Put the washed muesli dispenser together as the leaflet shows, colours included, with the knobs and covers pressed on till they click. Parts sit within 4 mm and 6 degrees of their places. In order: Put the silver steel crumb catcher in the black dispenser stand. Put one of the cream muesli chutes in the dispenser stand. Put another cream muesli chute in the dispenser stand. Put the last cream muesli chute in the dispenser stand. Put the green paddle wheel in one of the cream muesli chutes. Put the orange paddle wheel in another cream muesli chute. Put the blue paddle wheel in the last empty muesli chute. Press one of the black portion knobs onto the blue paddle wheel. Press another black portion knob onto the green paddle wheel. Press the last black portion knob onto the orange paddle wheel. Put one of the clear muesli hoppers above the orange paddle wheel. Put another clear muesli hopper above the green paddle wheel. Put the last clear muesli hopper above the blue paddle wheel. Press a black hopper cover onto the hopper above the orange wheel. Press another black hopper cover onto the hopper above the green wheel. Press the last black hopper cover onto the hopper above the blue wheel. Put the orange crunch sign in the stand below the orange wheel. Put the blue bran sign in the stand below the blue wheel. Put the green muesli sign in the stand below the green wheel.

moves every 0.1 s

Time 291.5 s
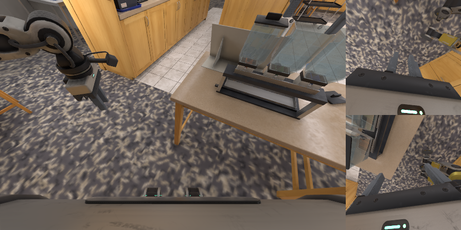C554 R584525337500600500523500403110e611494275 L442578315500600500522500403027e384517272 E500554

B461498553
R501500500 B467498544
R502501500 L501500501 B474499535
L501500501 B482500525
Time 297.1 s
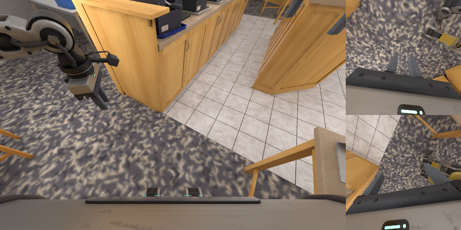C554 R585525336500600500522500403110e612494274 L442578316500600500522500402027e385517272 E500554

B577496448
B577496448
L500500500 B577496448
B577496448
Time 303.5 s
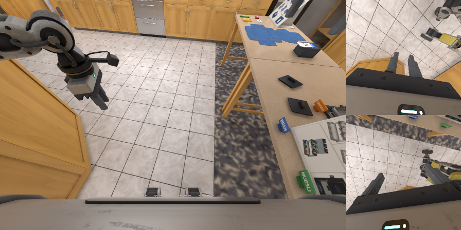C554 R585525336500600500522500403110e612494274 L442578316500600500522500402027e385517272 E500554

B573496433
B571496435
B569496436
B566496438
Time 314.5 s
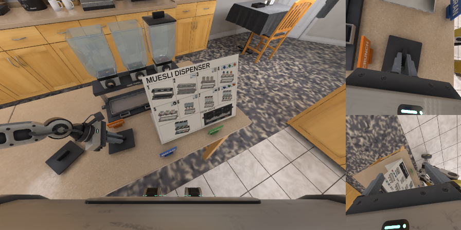C554 R607525337500600500522500403110e616498271 L444622302554582518533500406011e375534249 E500554

L501475504
L501463505
L502454508500499499500
L502450511
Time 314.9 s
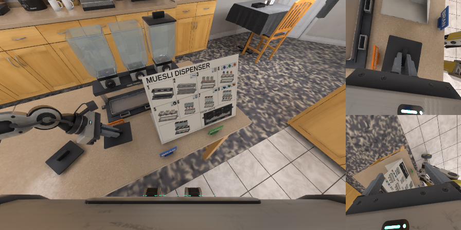C554 R607525337500600500522500403110e616498271 L444608304554582519534500406011e373531243 E500554

L503449513500499500500
L503449513
L503449513500499500500
L503448513
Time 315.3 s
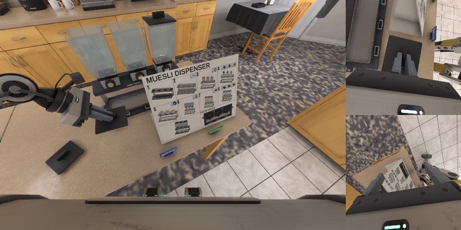C554 R607525337500600500522500403110e616498271 L445586310554582520535500406011e373528242 E500554

L503448513500499500500
Re500500500 L503448513e502489511
L503448513500499500500
L503448514
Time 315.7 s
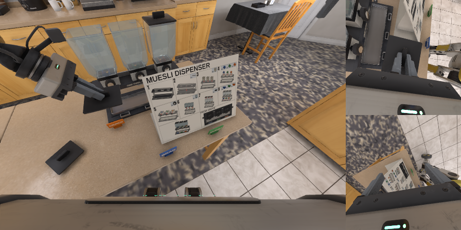C554 R607525337500600500522500403110e616498271 L446563316553582521536500407011e374524246 E500554

L503449513500499500500
L502448513
L502448513500499500500
L503449515500498500500e509479520
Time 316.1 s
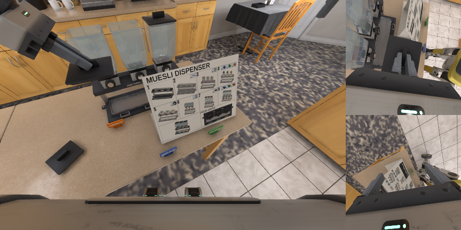C554 R607525337500600500522500403110e616498271 L447540321553582521538500407011e377518255 E500554

L504456519e512478522
L506465526e514480524
L508479537500499499500
L509490546
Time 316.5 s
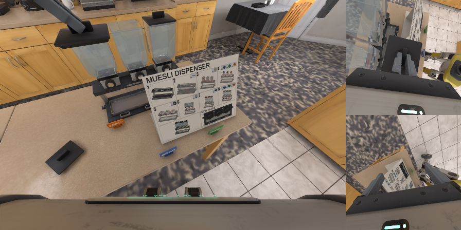C554 R607525337500600500522500403110e616498271 L449525332553582522539499408011e383509266 E500554

L510497551501498500500
L511500553
L511501553
L510501553501498500500
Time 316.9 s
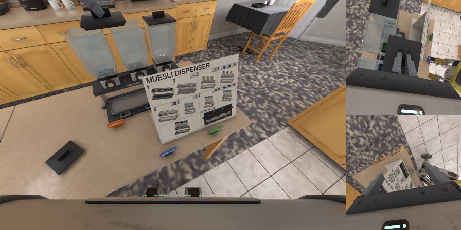C554 R607525337500600500522500403110e616498271 L454524354552582523540499409011e395506282 E500554

L510502553
L510503550
L508508540501499500500
L505513528
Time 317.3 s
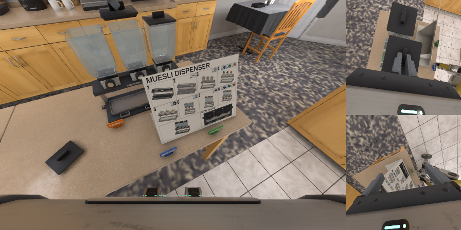C554 R607525337500600500522500403110e616498271 L458525374552582523542499409011e413505295 E500554

L501514515
L500511506
L499506501
hold
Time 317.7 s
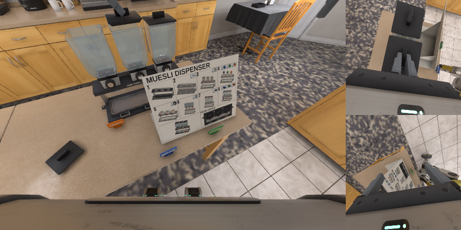C554 R607525337500600500522500403110e616498271 L458530378552582524542500409011e416507298 E500554

L500500500500499500500
hold
hold
L499502500
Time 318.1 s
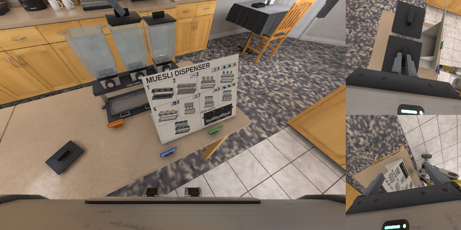C554 R607525337500600500522500403110e616498271 L458530379552582525543500410011e416507298 E500554

L498505500
L498508500
L499510500
L500511500
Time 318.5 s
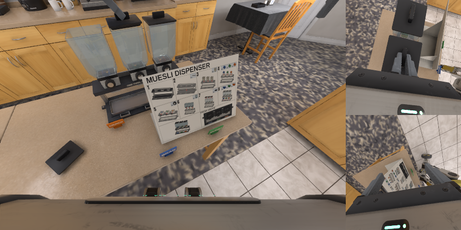C554 R607525337500600500522500403110e616498271 L458533379552582525543500410011e414508297 E500554

L500511500
L500510500e496501498
L500513500
L500515500499500501500
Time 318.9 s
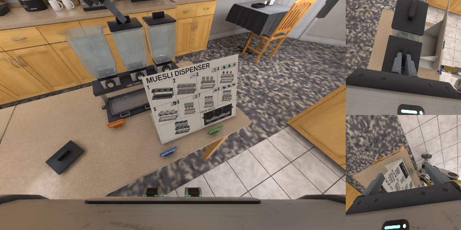C554 R607525337500600500522500403110e616498271 L458535379552581526543501410011e413509297 E500554

L500517501
hold
hold
L500514501
L500510501
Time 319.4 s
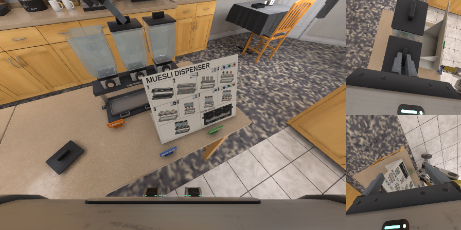C554 R607525337500600500522500403110e616498271 L458535379552581526543501410011e413509297 E500554

L500506501
L500501501
L500497500
L500494500
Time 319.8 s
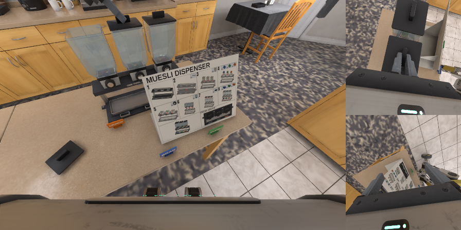C554 R607525337500600500522500403110e616497271 L458534378552582525543500410011e414508297 E500554

L500494499
hold
R500500500
hold
hold
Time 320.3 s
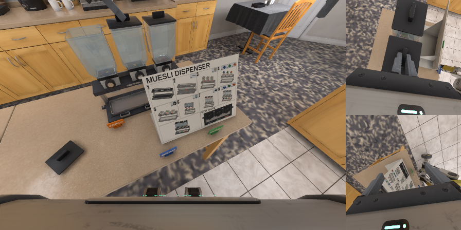C554 R607525337500600500522500403110e616497271 L458533378552582525543500410011e414508297 E500554

L500502500
L499505500
L499504500
L499501500500500500516
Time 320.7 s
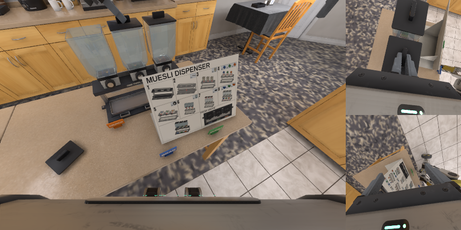C554 R607525337500600500522500403110e616498271 L458535379552582525543500410011e414509297 E500554

hold
hold
hold
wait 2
L497496498
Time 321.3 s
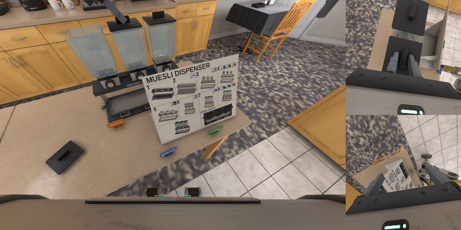C554 R607525337500600500522500403110e616498271 L458535379552582525543500410027e414509297 E500554

L493490496
L487482492
L482477488499499501500
L477481478498498502500
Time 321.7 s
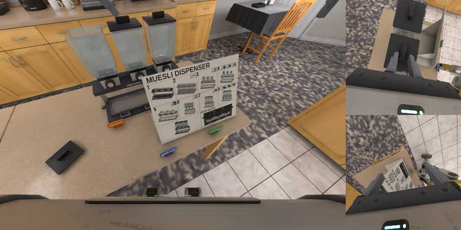C554 R607525337500600500522500403110e616498271 L452528375551582525544500410027e411506294 E500554

L473488468497497503500
L469495460495496503500
L467499455494496504503
L467501453494495504500
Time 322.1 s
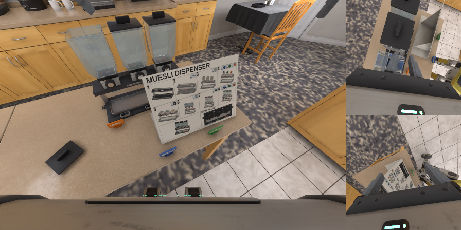C554 R607525337500600500522500403110e616498271 L440525359546586522549497413030e396505283 E500554

L467501452495495504500
L467501452495495504500e472504464
L467501452494495504500e476505464
L467501453494495504500e479508465
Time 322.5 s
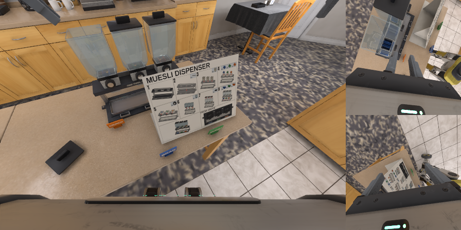C554 R607525337500600500522500403110e616498271 L426525339539590520556494417030e384507266 E500554

L467501453494495504503
L467502453495495505500
L468504454495495505500
L472514460495495505500
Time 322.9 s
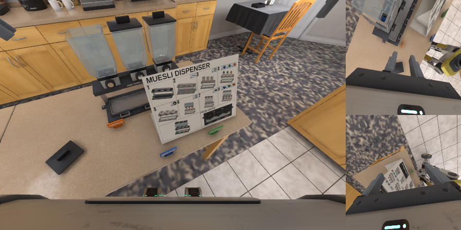C554 R607525337500600500522500403110e616498271 L412526318532593516563492423033e376513251 E500554

L477526467495495505500
L482539475494494505500
L485548480495494504500
L487552482496494504500
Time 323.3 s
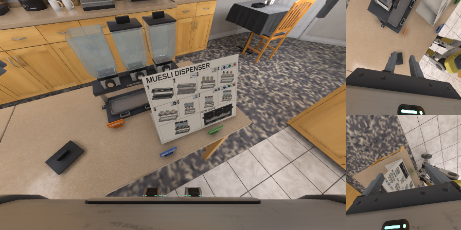C554 R607525337500600500522500403110e616498271 L404541307524596512570491429033e373523239 E500554

L487552482496495505500
L487552483496495505500
L487552483496494505500e502515475
L487553483496494505500e503515478
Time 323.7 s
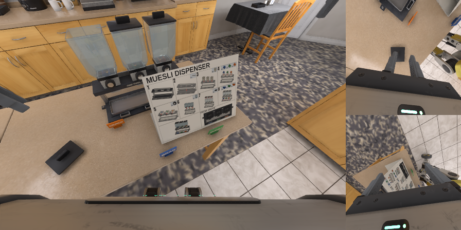C554 R607525337500600500522500403110e616498271 L399561300517598508575492434033e373530227 E500554

L488552483497494505503
L488552483497494505500
L487552482497494505500
L487552483497494505500
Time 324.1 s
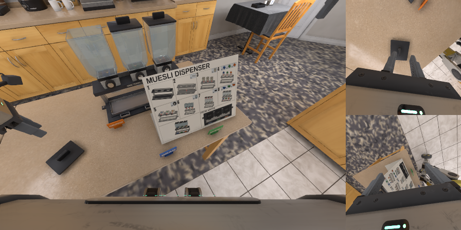C554 R607526337500600500522500403110e616498271 L393587292509600504582495443036e374534218 E500554

L487551483497494505500e502502489
L488549485498495505500e502504494
L490544487498495505500
L494531492
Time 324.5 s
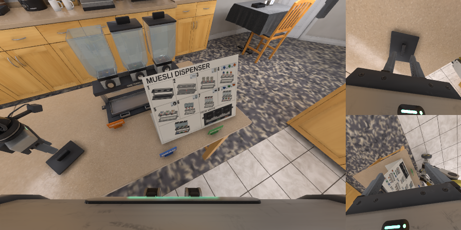C554 R607525337500600500522500403110e616498271 L388609285501600500586499450036e375535216 E500554

L497518495
L499507498
L500502499
hold
